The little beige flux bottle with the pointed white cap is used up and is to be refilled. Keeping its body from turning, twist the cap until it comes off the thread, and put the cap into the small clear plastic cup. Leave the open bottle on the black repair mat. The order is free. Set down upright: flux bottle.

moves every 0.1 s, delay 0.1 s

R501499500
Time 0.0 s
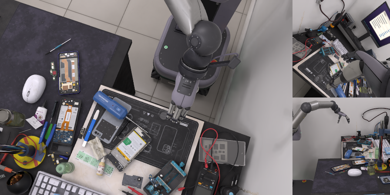C577 R520660283500600500465500406081t513490603i518589604m503590605r489590602e494609373

Rm500499500
Ri498500500m500484499r500491501
Ri496500500m500463488r500464495
Ri496500500m501453468r502447473
Ri497500500m502465463r502457456
Rr502481464
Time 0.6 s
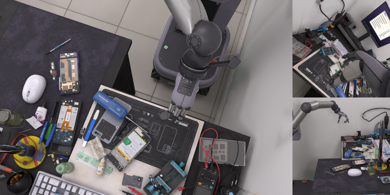C577 R520660283500600500465500406064t513490603i514589604m504545584r490543587e494609373

Rr501496481
Rm500499494
Rm500500496r500500495
R500500500500501500500
R496501498499504499500
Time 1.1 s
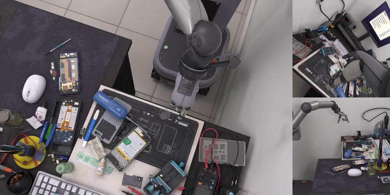C577 R520660283500600500465500406061t513489603i513589604m505536563r492533557e494609373

R488503494497510497500
R478506489494518495500
R467509484491526492500e495506495
R457512480487533490500e493509494
R447514477484539488500e491511492
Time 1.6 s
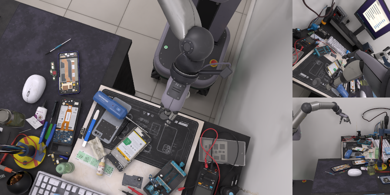C577 R514662279505600493448497415061t513489603i513589604m505536563r491534555e494610372

R438515477480543488500e492511492
R432515478478545487500e492512492
R429514481475545488500e492512492
R429512485473543488500e492512492
R431511489473540490500e492512493
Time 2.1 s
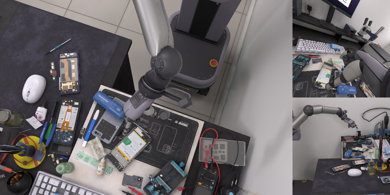C577 R492667270511594466412493453061t513489603i513589604m505536563r491534555e491615369

R436509493474536491500
R444507496476531493500
R453505498479525495500
R465503500483519496500
R476501500488513498500
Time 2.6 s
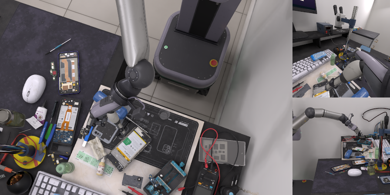C577 R466670265497575434400498502061t513489603i513589604m505536563r491534555e488619367

hold
hold
hold
hold
R501499501
hold
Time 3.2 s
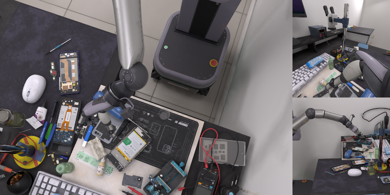C577 R461671265492569429401500511061t513489603i513589604m505536563r491534555e487620366

hold
hold
hold
R502498501
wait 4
R502503501e501503500
R502510501e501510500
R502520501e501519499
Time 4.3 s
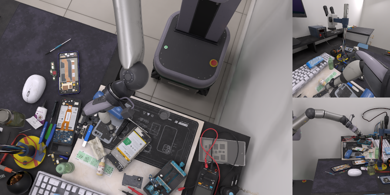C577 R461670265492569429401500511061t513489603i513589604m505536563r491534555e487620366

R501529500e500526499
R501533500e500529498
R501531500e500529499
R501528500e500529500
R501527500e500529500
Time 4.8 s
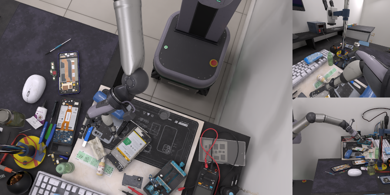C577 R461682265492570429401500511061t513489603i513589604m505536563r491534555e487629366

R501527500e500529500
R501523501e500527501
R501516501e500521502
R501507501
hold
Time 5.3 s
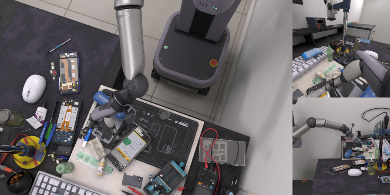C577 R461691265492570429401500511061t513489603i513589604m505536563r491534555e487639366

hold
hold
R500510494t500502501i500498501
R499520487t500511501i500490501
R498529481t500512501i500489501
R497531479t500511500i500487500
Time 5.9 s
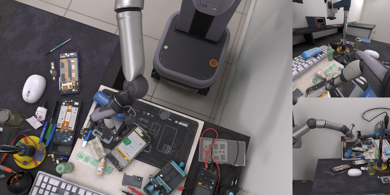C577 R461694264492570429401500511056t513492604i513585605m505536563r491534555e487642365

R497532479500500499500t500507499i500488500
R497531480t500506499i500489500
R499523485t500510500i500494500
Rt500504500i500497500
Rt500503500
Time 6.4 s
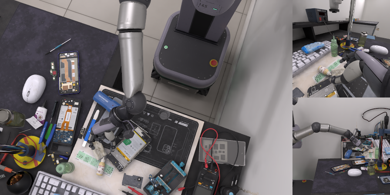C577 R460706256493570429401501511032t513507605i513567605m505536563r491534555e489653356

Rt500503500
Rt500507499i500492499m500500499
Rt500502500i499500500
hold
Rt500499500
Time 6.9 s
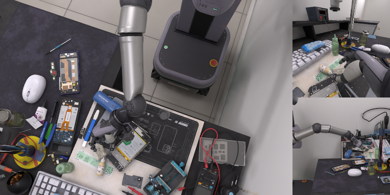C577 R460707255493570429401501511022t513514604i513562605m505536562r491534555e489654355

R500501499i500501500
R499510489499498500500
R497521478500495500500
R497526473
R498526473
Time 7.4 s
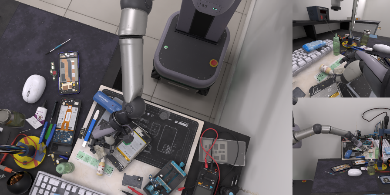C577 R459709253494570428400501510025t513513604i512565605m505536562r491534555e490657354

R499521478
R500516483499499501500
R500510489
hold
hold
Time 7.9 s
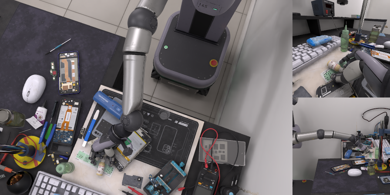C577 R458718244496570428400500506025t513513604i512565605m505536562r491534555e494671347

Rt499504500i500496500
Rt499505500i500495500
hold
Rt500504500i500495500
Ri500495500
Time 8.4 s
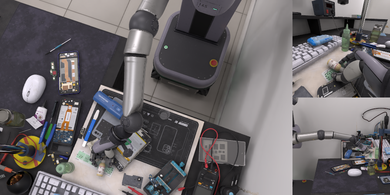C577 R458718243496569428400500506019t513517604i513561605m505536562r491534555e495673347

Rt500504500i500495500
Rt500504500i500495500
Ri500495500
Rt499504500i500495500
Rt499504500i500495500
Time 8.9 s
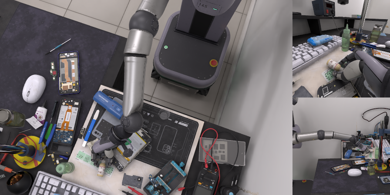C577 R458718243496569428400500506011t513522604i513554605m505536562r491534555e495673347

R501499501t500501500i500497500
Rt500507499i501492498r500500499
Rt501512497i502487496m500500497r500500497
Rt501514496i502486495
hold
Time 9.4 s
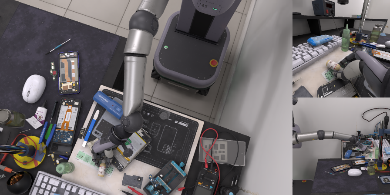C577 R459718244496569428400500506008t513523605i513551606m505536561r491534554e494673347

Rt500509498i501491497m500500497r500500498
Rt500506498i501494498r500500498
Rm500500497r500500498
Rr500501498
Rt500507499r500501499
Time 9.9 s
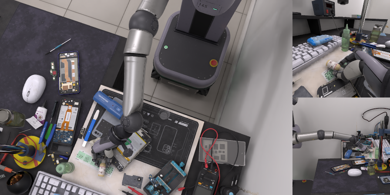C577 R458718244496569428400500506008t513523604i513551606m505537557r491534551e494673347

hold
hold
R501494500e501496500
R501487500e501488500
R501476500e501479500
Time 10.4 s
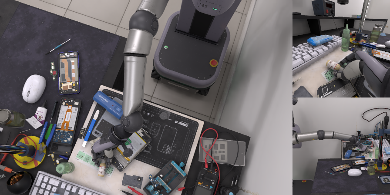C577 R458718244496569428400500506008t513523605i513551605m505537556r491535550e494673347

R501467501e500472500
R501467501e500472501
R501470501e500474500
R501475501e499477499
R501475501e499476499
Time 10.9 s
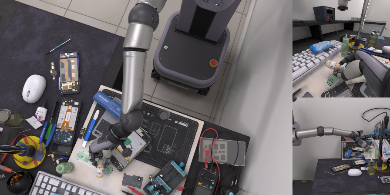C577 R458708244496569428400500506007t513524605i513551605m505537556r491535550e495663347

R501474501e499475499
R501474501e500475499
R501478501e500478498
Re501484498
R501493500
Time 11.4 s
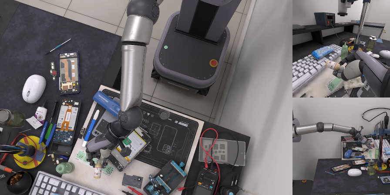C577 R458699244496569428400500506007t513524605i513551605m505537556r491535550e494654347

hold
hold
hold
R504497502501499501500
R520496508507495504500
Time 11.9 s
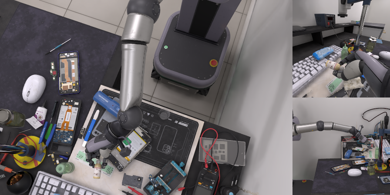C577 R458698243496569428400500506007t513524605i513551605m505537556r491535550e495652347

R538495515514490509500
R553495521520486512500
R560495524522484514500
R562496524523483515500t500507498i501493498
R562497524524483515500t501509498i502491498m500501499r500501499
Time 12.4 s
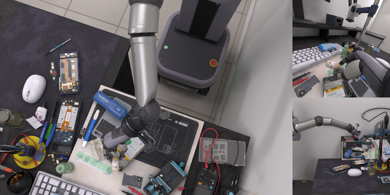C577 R474697250495582442401488491007t513524605i513551605m505537556r491535550e497641349

R561499523524483515500t501510497i502490497
R559499522524483515500t501511497i501489496m500501498r500501498
R557501521524483515500t501509498i501491497
R555502520524483515500t501506499i501494499
R552503519524483514500m500499501r500500501
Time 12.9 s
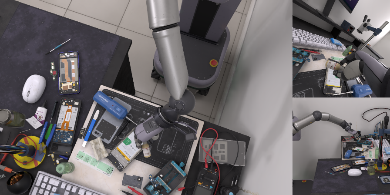C577 R494697258488593466409476466007t512524605i513550605m505538554r491536548e505632350

R549503517524483514500
R546504516524483514500i500494498m500500502r500499502
R544506515524483515500
R540506513524483515500
R537507512524483515500
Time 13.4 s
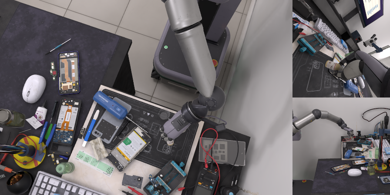C577 R512699266474596492425475439007t513524605i513551606m505537555r491535550e515631348

R533507510524483515500e517514492
R529507509524483514500e512518491
R524507507523483514500e506523489
R519507505523483515500e506525490
R515507503523483515500e507526491
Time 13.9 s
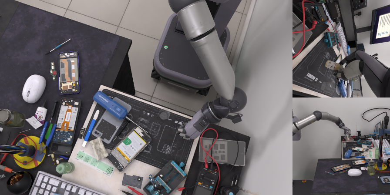C577 R525702271453587515448486416007t513524605i513551606m505538556r491535550e522636345

R511507502522484514500e507525492
R507512501517488510500e505523494
R503517501
R501519501
R500519501501499501500
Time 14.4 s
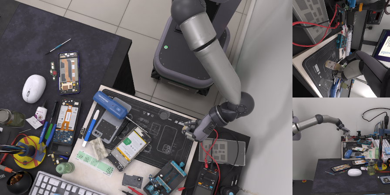C577 R528706272437574525464501407007t513524605i513551606m505538556r491535550e524645342

R500515501e498513497
R501511501e497512497
R501508501e496510498
R500505501
hold
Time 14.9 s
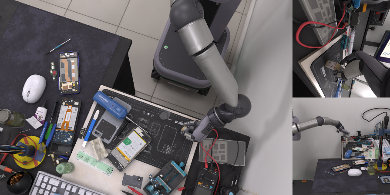C577 R528711272437574524465501406007t513524605i513551606m505538556r491535550e523650341

Ri501493498
R500500500
Rt500504499
Rt501505499i501496499
Rt500503499m500500499r500501499
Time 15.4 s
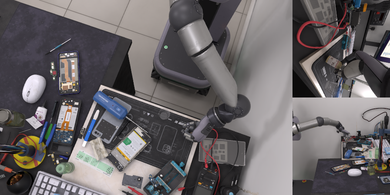C577 R527712272437574524465501406000t513530604i514545604m505538556r491535550e523651341

Ri500499500
hold
Rm500499501r500499501
Ri500499500
Rt500501501i500500501m500499507r500498506
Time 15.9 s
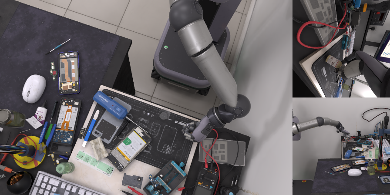C577 R528712272437574524465501406000t513532603i514543604m505537555r491535549e523651341

Rr500499506
Ri500498500
R500500501t500503501i500498500
hold
Rt500501500i500499500
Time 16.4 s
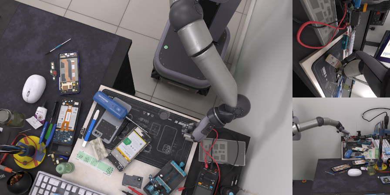C577 R527712272437574524465501406000t513532605i514544605m505536562r491534556e523651341

R500499500t501505498i501494498m500500499r500500499
R500498500i501493497m500500497r500500497
Rt500502499i500497499m500500499r500500499
Rt500499501i500502501m500500501r500500501
Rt500498501i500504501
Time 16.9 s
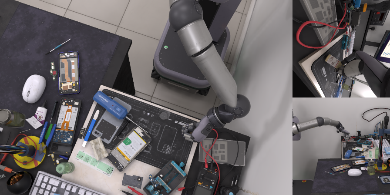C577 R527712272437574524465501406000t513532604i514543605m505536560r491534554e523651341

Rt500497500i500504500
Rt500496500i499504500
Rt500493499i498510499
Rt500484499i498520498
Rt500487499i499518498m500500501
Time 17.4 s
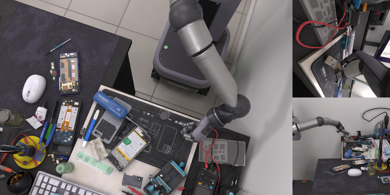C577 R527712272437574524465501406005t513525605i513550606m505536562r491534555e523651341

Rt500492500i500511500
hold
Ri500499500
Ri500499500
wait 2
R496495502497498490500t500498500i500502500
R492490502494497479500
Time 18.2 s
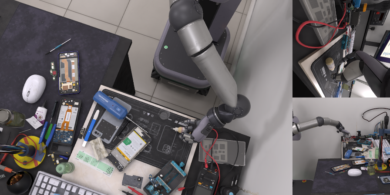C577 R527712272437574524465501406023t512515605i512564605m505536563r491534555e523651341

R489486503492496470500
R488484504491496466500
R489484504490496465500
R489485504490496464500
R489488504490495464500
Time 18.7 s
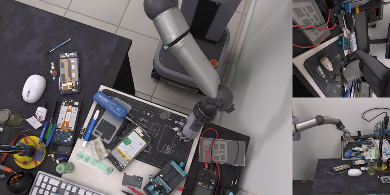C577 R524708272465592515470504405025t512513605i512566605m505536563r491534555e504642346

R488492504490495464500
R488496504490495464500
R489499503490496464500
R489501503490496464500
R489502503490496464500
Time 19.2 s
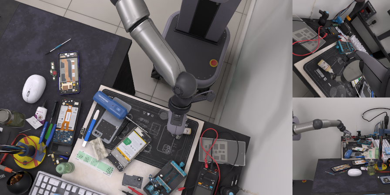C577 R521706273511599502478504403025t512513605i512566605m505536563r491534555e481644356

R489502503490495464500
R489502503490496466500
R491501502492497475500
hold
hold
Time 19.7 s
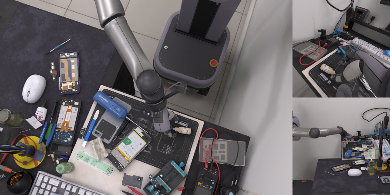C577 R519707273554584493485501401025t512513605i512566605m505536563r491534555e467657367

hold
hold
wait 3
R502499500
hold
R502500500
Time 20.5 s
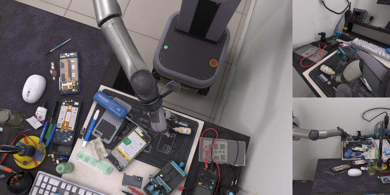C577 R518706273558581491485500401025t512513605i512566605m505536563r491534555e466659368

hold
hold
R509508499
R516516499500501500500
R520522498
R520523498
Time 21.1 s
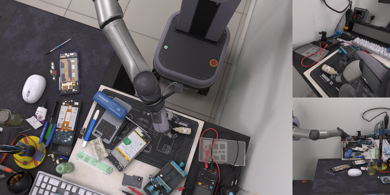C577 R521709273558581491485500401025t512513605i512566605m505536563r491534555e467659367

R517521498
R514517498
R510512499
hold
hold
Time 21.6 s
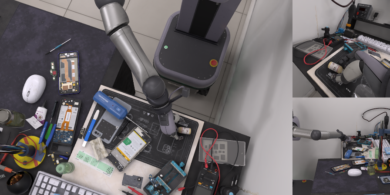C577 R526717272558581491485500401025t512513605i512566605m505536563r491534555e470661363

Rt500505500i500495500
Rt500506500
Ri500495500
Rt500505500i500495500
Rt500505500i500494500
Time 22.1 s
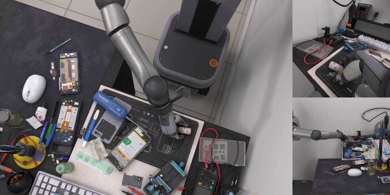C577 R526717272558581491485500401018t512518605i513561605m505536563r491534555e470662363

Rt500505500i500494500
Rt500505500i500494500
Rt500505500i500494500
Rt500506500i500498500
Rt501504499i501495499m500500499
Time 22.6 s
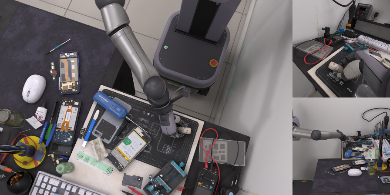C577 R526717272558581491485500401009t512524605i512554606m505536563r491534555e470661363

Rt501508497i502491497m500500498r500500498
Rt501511496i502486495m500500497
Ri502488496m500500497r500500497
Rt501513496i502488496m500500497
Rm500500497r500500498
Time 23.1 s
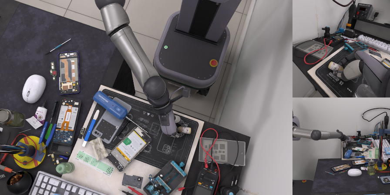C577 R526717272558581491485500401007t513524605i513552605m505537560r491534553e470661363

Rr500500498
Rm500500497r500500498
hold
Rm500500498r500501498
R501498500t501512497m500500498r500501498
R501491500
R500482500
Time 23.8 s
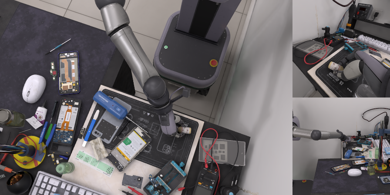C577 R526717272558581491485500401007t513525604i514553605m506537554r491535549e470661363

R498469501m500501499r500501499
R496462502
R496468502
R498480501
hold
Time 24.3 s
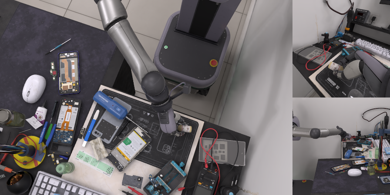C577 R525706272558581491484500401008t513525605i514553605m506538553r491536548e469657365

R501496500
hold
hold
Re499503501
Re498512501
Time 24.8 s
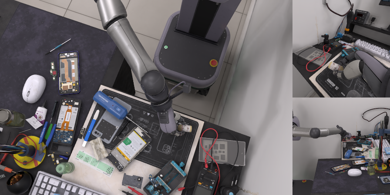C577 R525705272558581491485500401008t513525605i514553605m506538553r491536548e468656365

Re496522503
hold
hold
hold
hold
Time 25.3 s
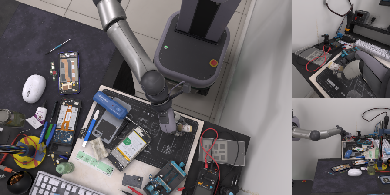C577 R525705272558581491485500401008t513525605i514553605m506538553r491536548e468662366

R504494500503502511500
R506490500506503522500
R508486499508504531500e519503478
R508486499508505535500e525515473
R507488498508505536500t502513496r500500499e530513471
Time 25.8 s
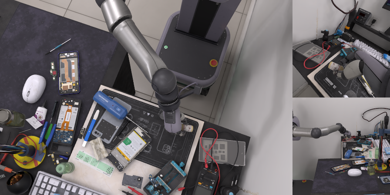C577 R526703272540592495483502402008t513525605i514553605m506538553r491536548e471657362

R505489498508506536500
R507491498509505536500
R508494499509505537500
R508497499509505537500
R508500499508505537500
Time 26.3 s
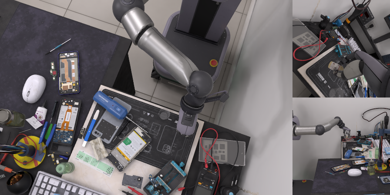C577 R527700272493600504475502403008t513525604i514553605m506538553r491536547e484657351

R508503499508505537500
R507506499508505536500
R507508499509505536500
R506510499509505536500
R506512499509504537500e564521490
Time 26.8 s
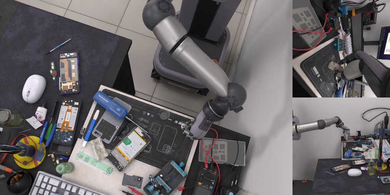C577 R528702272448584517468499405008t513525604i514553605m506538553r491536547e505652343

R506514499508504535500e562531494
R505517500506503526500
R503519500
R501519501
R500517501500500502500
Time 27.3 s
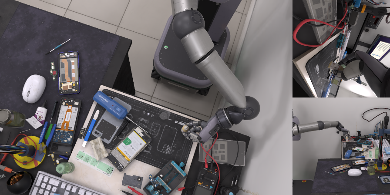C577 R529707271423559526465495407008t513525604i514553605m506538553r491536547e526662341

hold
R501505501
hold
hold
hold
hold
